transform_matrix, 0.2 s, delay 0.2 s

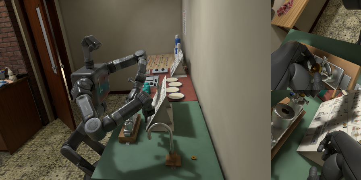R 420 -201 125, 0 0 -100, -2 100 0, 23, tips 16 21 107, 16 73 108, 6 44 74, -10 40 66, -21 39 60. L 293 -39 136, 1 0 -100, 54 84 1, 10, tips 18 -29 105, 17 -65 108, 7 -44 64, -9 -41 57, -21 -41 52. Base. Camera 610 -1231 747, -21 91 -36, 98 19 -11
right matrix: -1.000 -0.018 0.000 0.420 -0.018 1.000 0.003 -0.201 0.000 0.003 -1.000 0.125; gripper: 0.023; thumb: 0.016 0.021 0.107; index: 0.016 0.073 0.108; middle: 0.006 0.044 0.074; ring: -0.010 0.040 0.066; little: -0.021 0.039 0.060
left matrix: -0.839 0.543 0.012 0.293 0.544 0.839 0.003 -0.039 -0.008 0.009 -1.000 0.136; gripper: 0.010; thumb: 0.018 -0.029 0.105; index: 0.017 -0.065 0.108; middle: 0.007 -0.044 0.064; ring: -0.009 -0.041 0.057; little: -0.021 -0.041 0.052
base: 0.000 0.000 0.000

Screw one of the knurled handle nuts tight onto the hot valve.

right matrix: -1.000 -0.018 0.000 0.420 -0.018 1.000 0.004 -0.202 0.000 0.004 -1.000 0.125; thumb: 0.016 0.020 0.107; index: 0.017 0.073 0.107; middle: 0.007 0.044 0.074; ring: -0.010 0.040 0.067
left matrix: -0.104 0.995 0.004 0.291 0.995 0.104 -0.004 -0.041 -0.004 0.003 -1.000 0.135; gripper: 0.000; thumb: 0.017 -0.035 0.103; index: 0.019 -0.054 0.103; middle: 0.007 -0.045 0.063; ring: -0.010 -0.043 0.056; little: -0.021 -0.041 0.051
base: 0.000 0.000 0.001
